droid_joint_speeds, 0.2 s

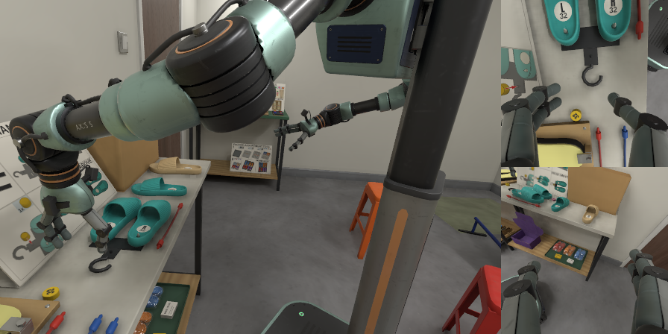R joints -33 47 106 110 -34 -8, 397 -276 144, 57 66 -49, 81 -56 20, 126, tips 0 -75 146, 12 74 147, -12 74 147. L joints -11 57 78 70 -68 12, 382 552 78, 12 -14 -98, -90 -44 -4, 69, tips 0 44 146, 12 -43 147, -12 -42 147. Torso joints 804. Base. Camera -148 756 430, 53 -78 -34, -81 -59 7

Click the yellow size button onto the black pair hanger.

[0.00, 0.00, 0.00, 0.00, 0.00, 0.00, 0.00, 0.000, 0.000, 0.000, 0.000, 0.000, 0.000, 0.000, 0.000, 0.000, 0.33, -0.17, -0.52, -0.55, -0.15, -0.44, 0.45, 0.000, 0.000, 0.000, 0.000, 0.000, 0.000, 0.000, 0.000, 0.000, 0.000, 0.000, 0.000, 0.00]
